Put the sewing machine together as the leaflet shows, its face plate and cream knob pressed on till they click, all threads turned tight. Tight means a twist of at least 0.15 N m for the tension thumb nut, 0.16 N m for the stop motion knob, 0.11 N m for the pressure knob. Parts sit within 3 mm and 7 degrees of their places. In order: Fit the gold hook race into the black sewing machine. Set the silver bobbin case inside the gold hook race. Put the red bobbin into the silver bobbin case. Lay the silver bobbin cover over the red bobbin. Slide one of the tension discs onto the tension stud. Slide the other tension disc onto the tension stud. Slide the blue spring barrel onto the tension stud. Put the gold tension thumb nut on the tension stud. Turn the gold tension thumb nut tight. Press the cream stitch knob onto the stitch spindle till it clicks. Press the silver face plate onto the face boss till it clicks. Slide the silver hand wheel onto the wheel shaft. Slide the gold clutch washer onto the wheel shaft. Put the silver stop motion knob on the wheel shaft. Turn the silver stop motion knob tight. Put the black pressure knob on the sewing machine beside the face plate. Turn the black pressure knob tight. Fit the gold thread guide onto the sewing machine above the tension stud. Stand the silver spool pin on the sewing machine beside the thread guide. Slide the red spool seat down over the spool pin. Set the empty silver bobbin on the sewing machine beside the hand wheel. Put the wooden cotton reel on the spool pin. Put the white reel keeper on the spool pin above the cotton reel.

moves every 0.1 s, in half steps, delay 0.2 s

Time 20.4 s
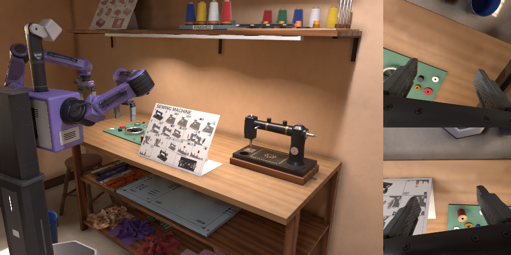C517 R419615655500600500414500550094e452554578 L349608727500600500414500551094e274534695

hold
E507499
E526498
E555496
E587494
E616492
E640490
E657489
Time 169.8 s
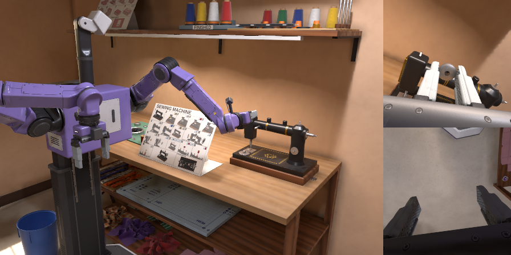C517 R421608496500600500564500577094e340549476 L575594603565500576573473437029e478542587

L503574502
L506600505e532558484
L513600513
L520580523
L521550526
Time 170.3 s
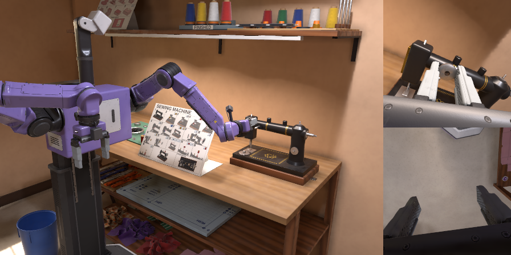C517 R421608496500600500564500577094e339549476 L576607604565500576574474437029e482550584

L517524523
L511508516
hold
hold
hold
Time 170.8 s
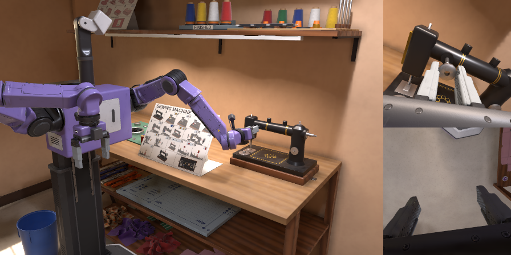C517 R421608496500600500564500577094e340549476 L579613607565500576573474437029e486555585

hold
L502500501
L504500505
L505500506
L507500508
L507500508
L507498508
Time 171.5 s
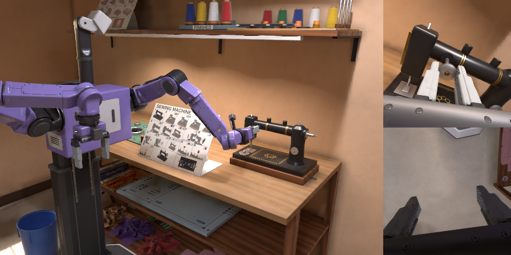C517 R421608496500600500564500577094e340549476 L580613608565500576573474437029e486555585

L507498508
L507498508
L505500509
L507500510
L509500512
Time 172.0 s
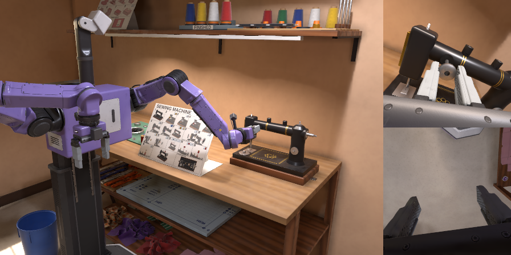C517 R421608496500600500564500577094e340549476 L581613610565500576573474437029e487555586

L510500510
L510500510
L509500512
L510498513
L510500513
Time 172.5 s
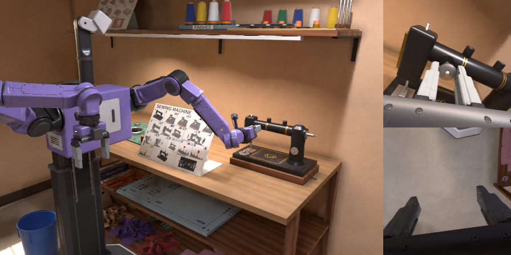C517 R421608496500600500564500577094e340549476 L583613612565500576573474437029e488556587

L510500513
L509500512
L509500512
L509500512
L509500512
